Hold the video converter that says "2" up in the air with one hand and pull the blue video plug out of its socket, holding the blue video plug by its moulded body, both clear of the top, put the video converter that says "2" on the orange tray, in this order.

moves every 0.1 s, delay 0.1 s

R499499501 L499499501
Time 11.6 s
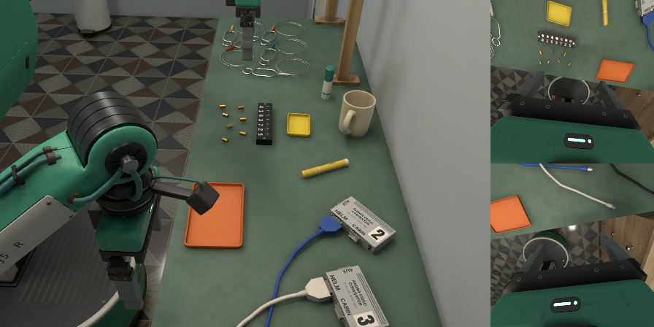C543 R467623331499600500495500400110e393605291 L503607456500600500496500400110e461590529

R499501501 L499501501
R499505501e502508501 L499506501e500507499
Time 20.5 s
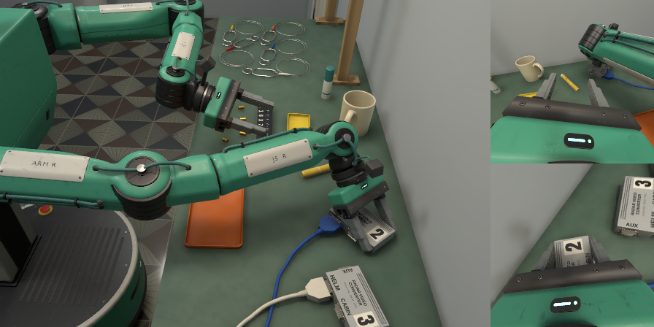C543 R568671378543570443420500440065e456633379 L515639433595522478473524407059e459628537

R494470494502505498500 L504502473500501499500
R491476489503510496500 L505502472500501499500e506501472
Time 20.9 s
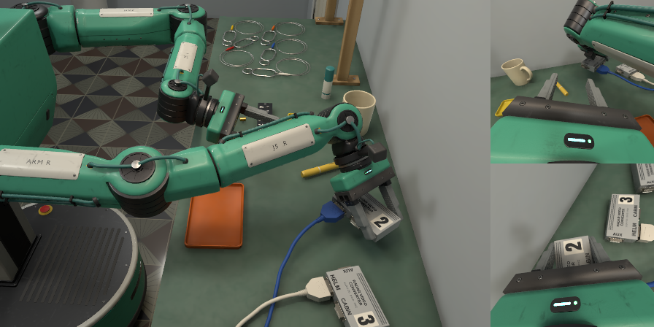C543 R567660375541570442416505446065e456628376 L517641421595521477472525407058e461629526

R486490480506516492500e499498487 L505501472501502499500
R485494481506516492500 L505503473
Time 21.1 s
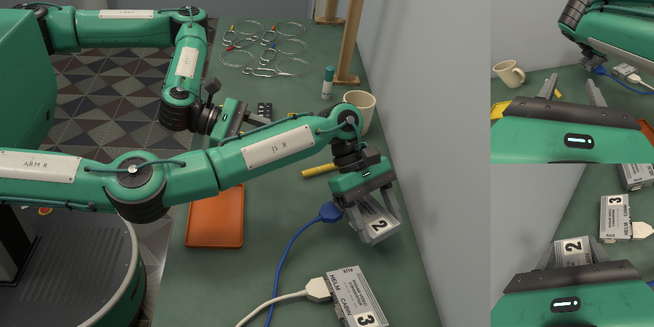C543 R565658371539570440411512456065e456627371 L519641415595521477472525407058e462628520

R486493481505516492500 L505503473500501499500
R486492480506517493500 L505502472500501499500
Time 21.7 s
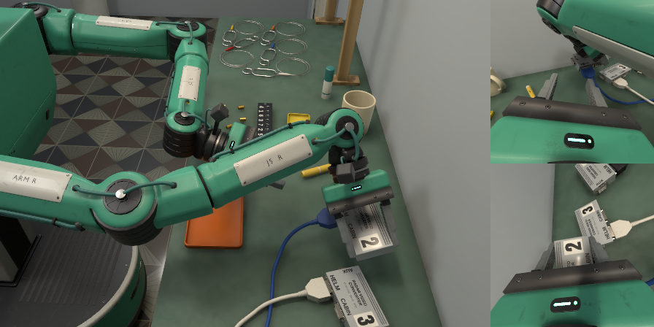C543 R557654358529572437406532493065e454628360 L523643397595520474470526408058e463631503

R487493482506516492500 L505502473500501499500
R487493483506516493500 L505501473500501499500
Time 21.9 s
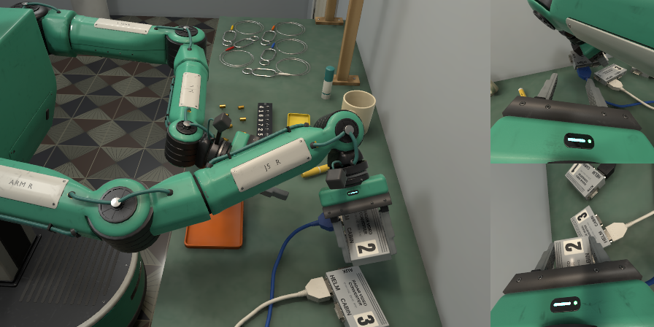C543 R554653354526572436408538506065e453629357 L524644390594519473469526409058e462631497

R487493484505515493500 L505502473500502499500
R489493486505513493500 L504501475
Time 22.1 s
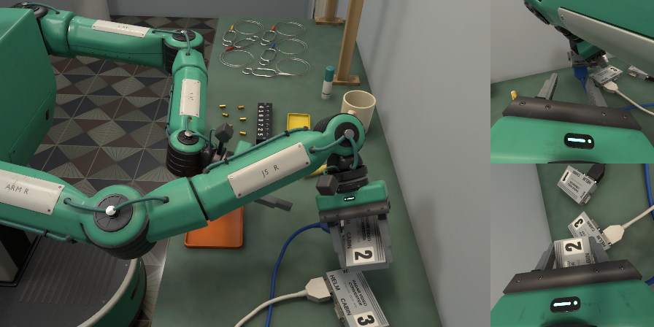C543 R551652350522574436411543518065e452629355 L526645384594519473469527409058e461631491

R490494488504511494500 L503501477e494501475
R492494491504510496500 L503501481e494499479
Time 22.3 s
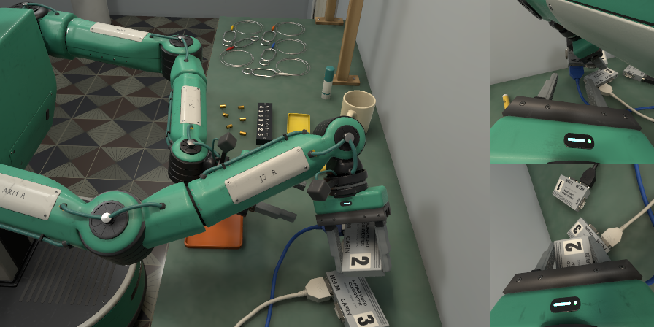C543 R549651346520575437416546528065e452629352 L527645378594518472468527409058e460632485

R493494493503509497500 L503500486500501499500
R494495495502507497500 L501500492
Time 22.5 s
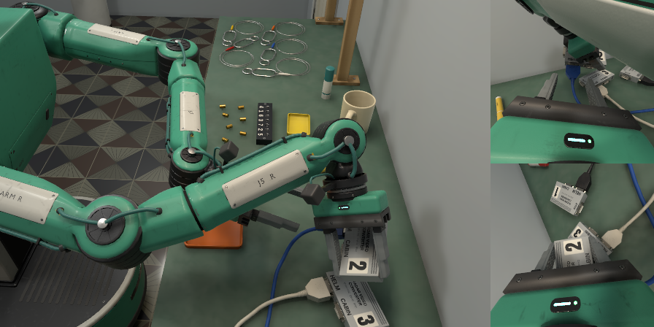C543 R548650344518576437420548535065e451629351 L528646374594518472468527409058e459632481

R495496496502505497500
R496497498
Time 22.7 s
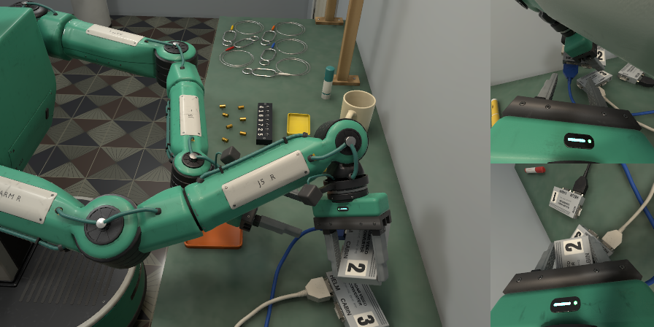C543 R547649343516576437423550540065e451629350 L528646372594518471467528410058e458632478

L499498502
hold
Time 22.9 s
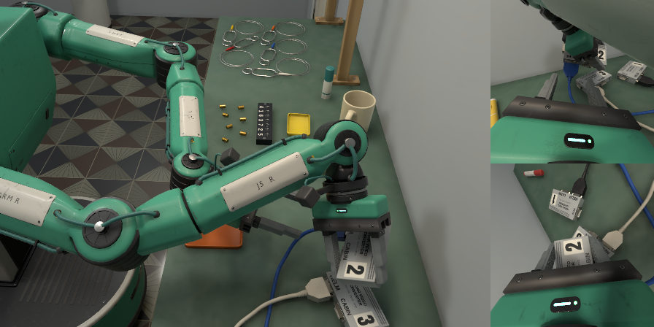C543 R546649342516577438425550542065e451629349 L528646371594518471467528410058e458632478

hold
hold
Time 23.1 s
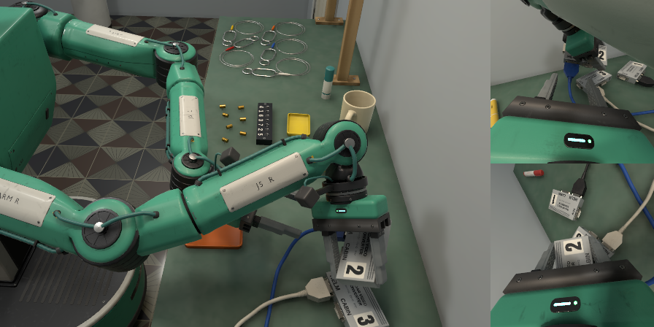C543 R546649342516577438425550542065e451629349 L528646372594518471467528410058e458632478

hold
R499497502 L499498502
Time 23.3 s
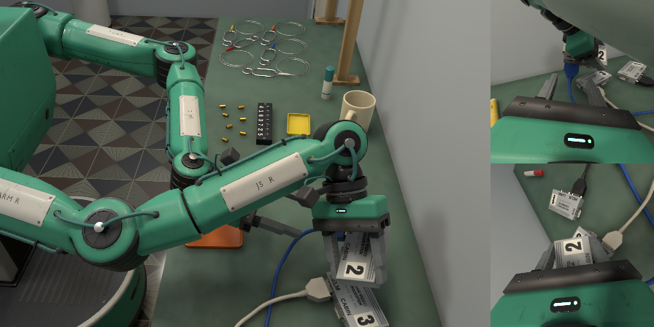C543 R546649342516577438425550542065e451629349 L528646372594518471467528410058e458632478

R499497503
L499498502
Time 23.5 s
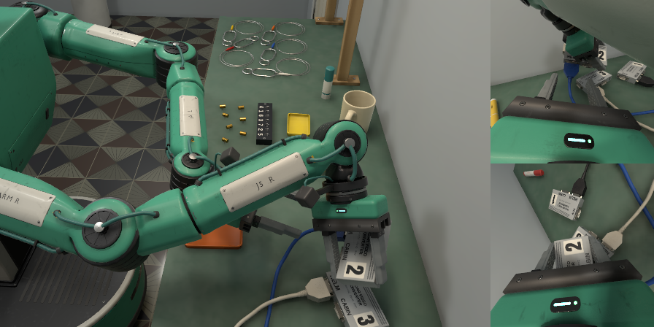C543 R546649342516577438424550542065e451629349 L528646372594518471467528410058e458632479

hold
R499498501
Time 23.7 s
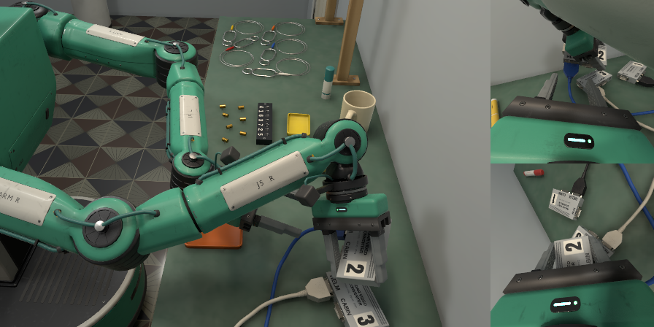C543 R546649342516576438424550542065e451629350 L528646372594518471467528410058e458632479

hold
hold
hold
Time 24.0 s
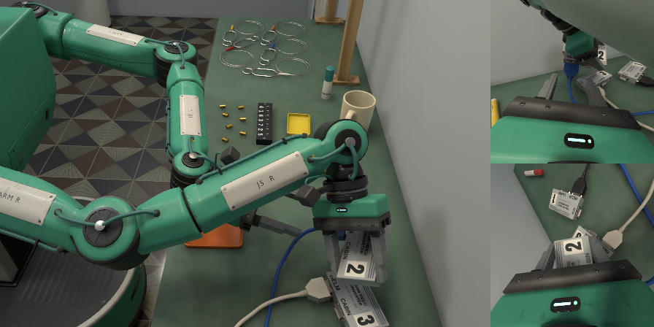C543 R546649342516577438424550542065e451629350 L528646372594518471467528410058e458632479

hold
hold
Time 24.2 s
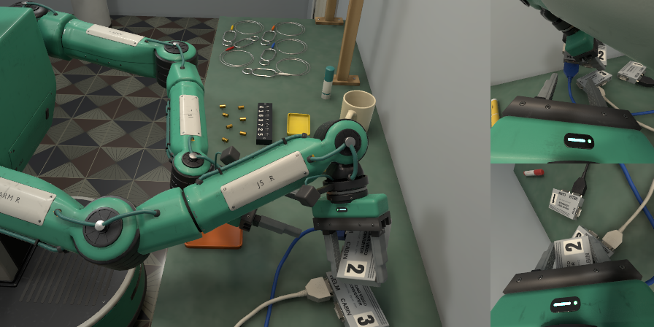C543 R546649342516576438424550542065e451629350 L528646372594518471467528410058e458632479

hold
L506499499
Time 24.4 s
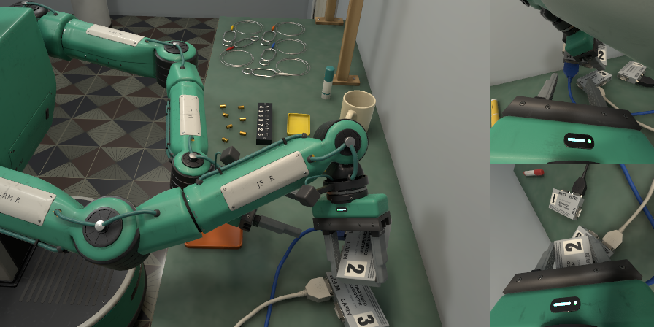C543 R546649342516576438424550542065e451629350 L528646372594518471467528410058e458632479

L514500497
L520501495499501499500
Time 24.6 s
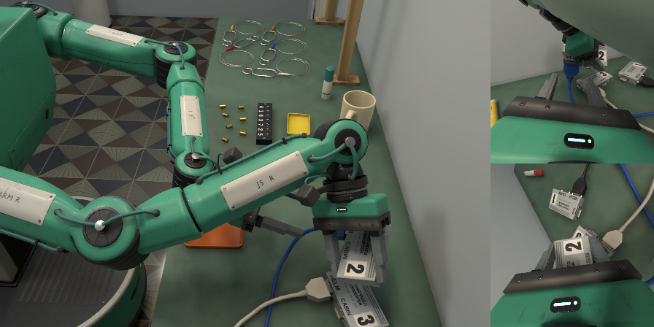C543 R546649342516576438424550542065e451629350 L530646371594518471467527410058e458632478

L522501495
L521501495
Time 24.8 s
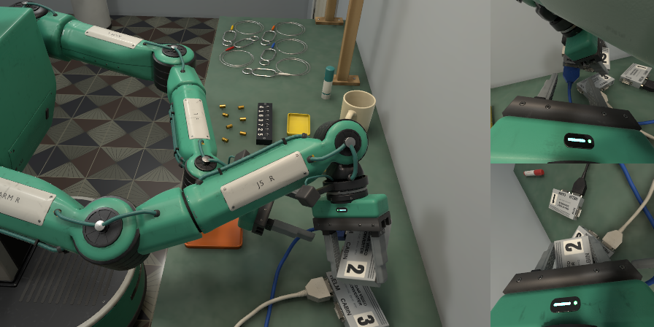C543 R546649342516577438424550542065e451629350 L535647370594517470466527410058e457632476

L518500496500501499500
L514500496e495499488
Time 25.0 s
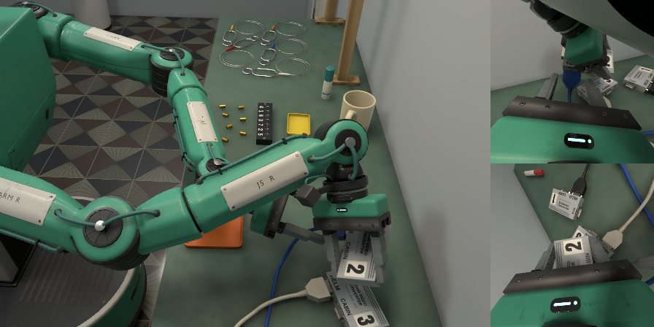C543 R546649342516577438424550542065e451629350 L540647369594517470466527410058e456633473

Re501497502 L512499498e495498489
L509498498e495500490
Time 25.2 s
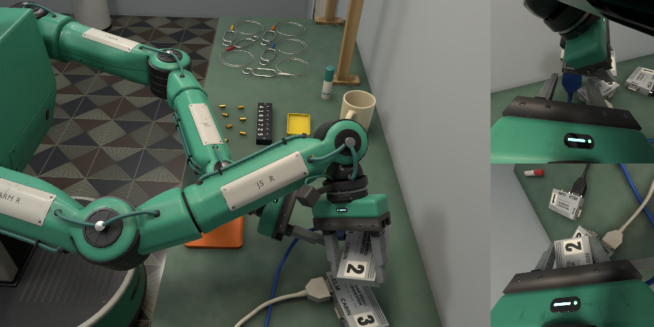C543 R546649342516577438424550542065e451629350 L543648368594516469466527410058e455633471

L506499499e495501493
hold
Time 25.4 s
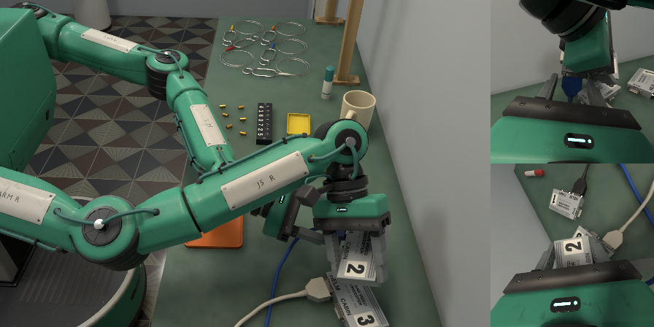C543 R546649342516576438425550542065e451628349 L545648367594516469466527410058e455632469

hold
hold
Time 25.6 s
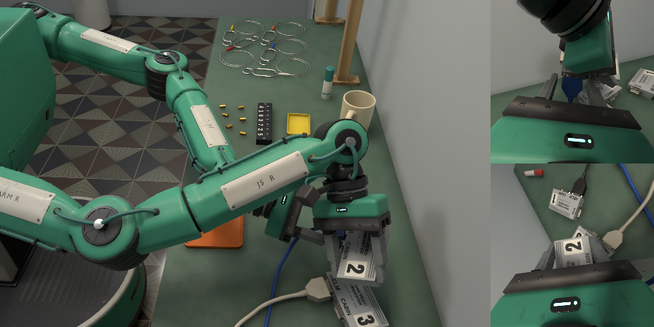C543 R546649342516577438424550542065e451628349 L546648367594516469466527410058e454632468

L499498501499500499460
L499498501499500499460
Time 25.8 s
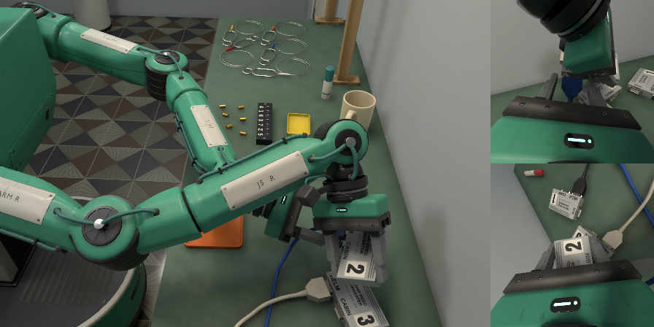C543 R546649342516576438424550542065e451628349 L546648367594516469466527410058e454632468

L499499501500500500460
L499498501500500500461
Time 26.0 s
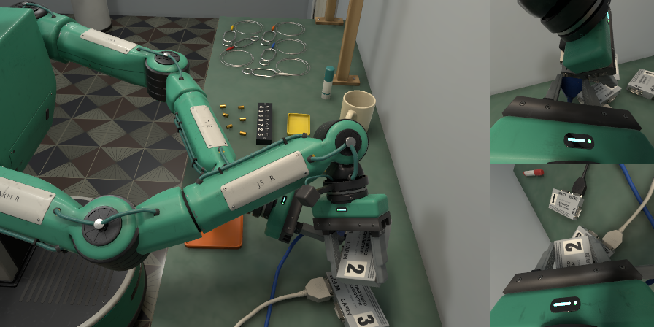C543 R546649342516577438424550542065e451628349 L546648367594515469466527410039e454633468

hold
hold
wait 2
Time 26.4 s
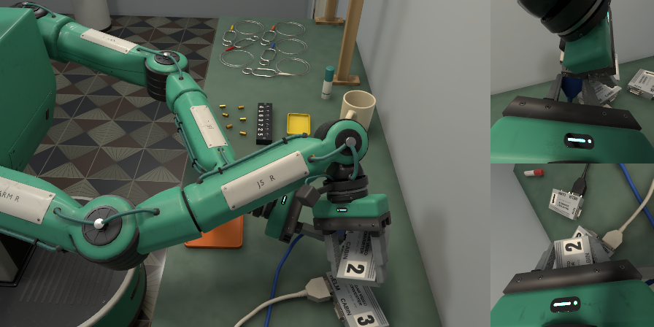C543 R546649342516577438425550542065e451628349 L546648367594515469466527410039e454632468

L496500503
R499497501500499500500 L493502504
R502495500498497499500 L492504505
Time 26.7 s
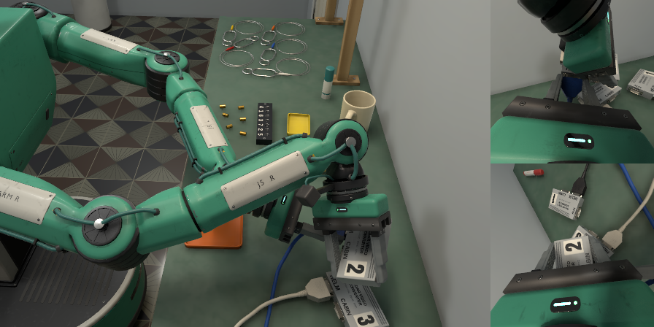C543 R546649342516577438424550541065e451628349 L545648367594515469466527410039e455633469

R504494500497496498500 L491504505
R505493499497497498500 L492504505
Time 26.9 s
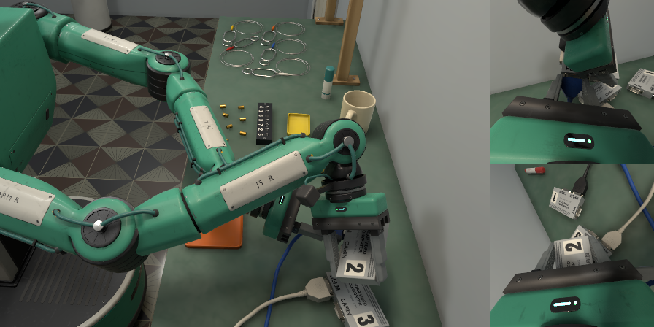C543 R547649343518576437422550538065e450629348 L545648368594514469466527410039e455633469

R504492497498498498500 L492503504
R501494496500502498500
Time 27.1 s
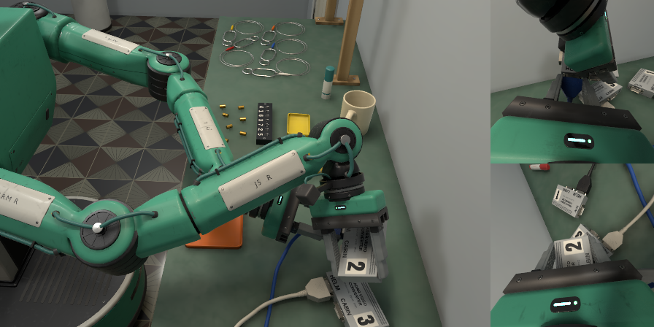C543 R547649343521574436421551533065e450629348 L544649368594514470468526409039e455634469

R498497496503506498500 L492503502
R495499496506511498500 L493503503
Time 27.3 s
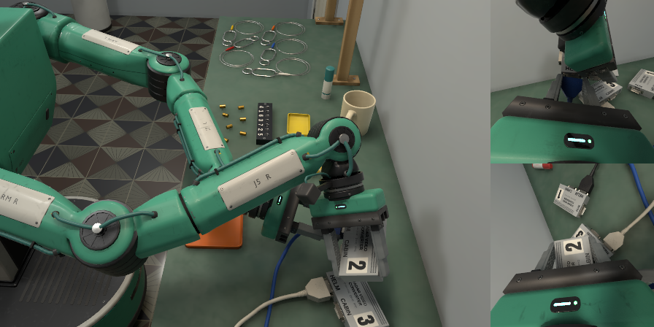C543 R547649343521574436420551532065e450629348 L544649368595514470468526409039e455634469

R493501497509514499500 L494502503
R491502498511517499500 L495501502
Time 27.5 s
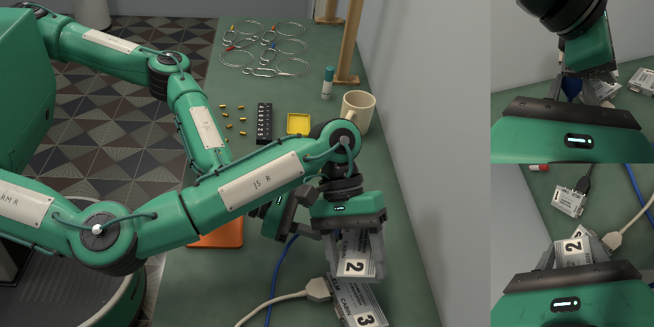C543 R546650343519575437422550537065e450629348 L544649368594514469466527410039e455634470

R491501499510517499500
hold
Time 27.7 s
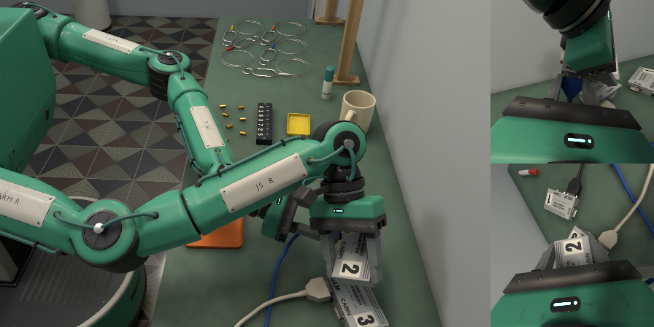C543 R544651343513580441426547547065e451629349 L544649368594514469466527410039e455634470

R500495499502504498500 L494501503
R505492498498498498500 L493502503
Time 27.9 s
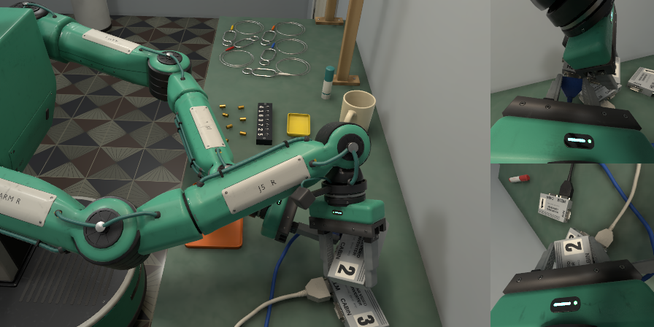C543 R543652343509581443428545553065e451629350 L544649368594515469466527410039e455634470

R508490497495494498500 L492503503
R508490496495495498500 L491503504
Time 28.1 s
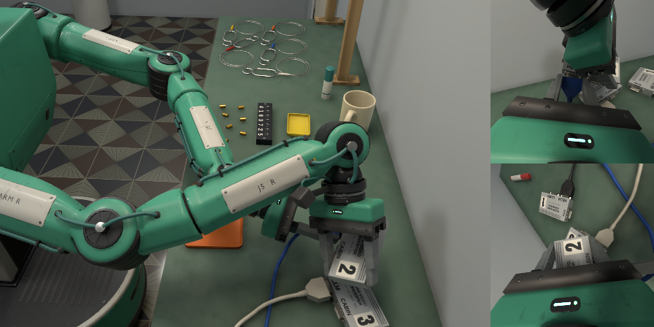C543 R544651343511580442426546549065e451629350 L544649368594514469467527410039e455634470

R505492500497496499500 L494501504
R501495502497496499500
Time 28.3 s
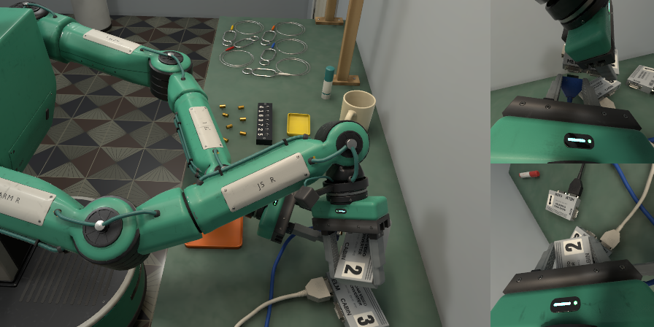C543 R546649342515578439425549544065e451628350 L542650369594515469466527410039e456635472

hold
hold
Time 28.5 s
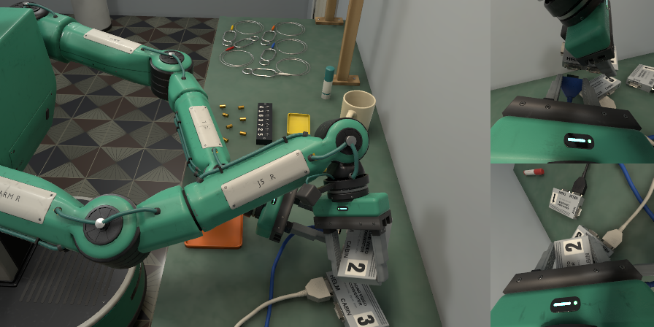C543 R547649342517576438424550541065e451629350 L542650369594515469466527410039e456635472

R499498501
hold
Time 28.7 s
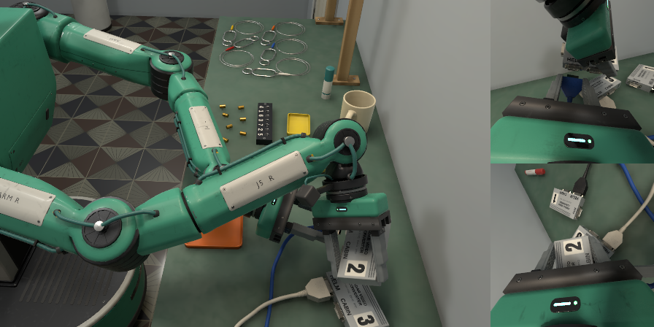C543 R547649342517576437424551541065e451629349 L542651369594515469466527410039e456635472

hold
hold
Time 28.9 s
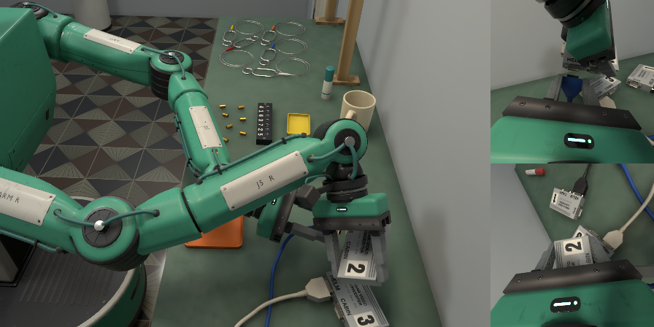C543 R547649342517576437424551541065e451629349 L542650369594515469466527410039e456635472

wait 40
R498492499 L498501503499499503500
R498486497501501499500 L498503505498497506500
